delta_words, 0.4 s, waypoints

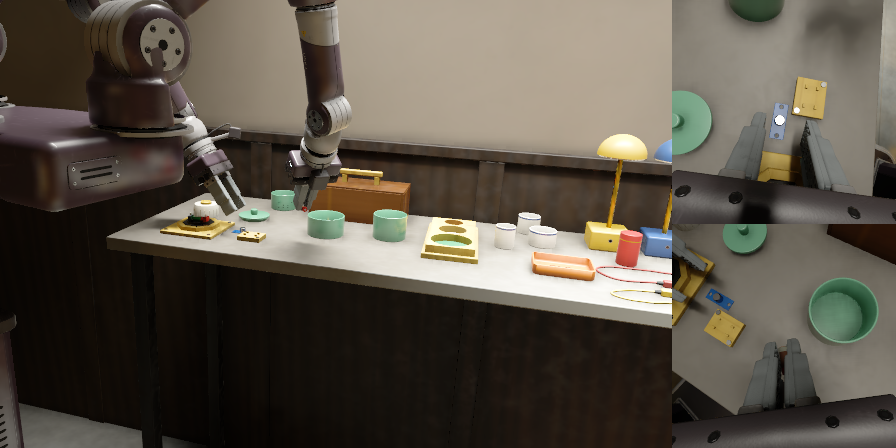R -57 288 1141, -22 84 49, 91 -1 41, 9. L -209 319 1205, 54 83 -15, -26 0 -97, 36. Base. Camera 379, 1 28 96, 100 -4 0

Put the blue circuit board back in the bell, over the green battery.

R left 1 tipaway 0 close 9 L right 20 down 4 near 3 tipaway 0 B500500500
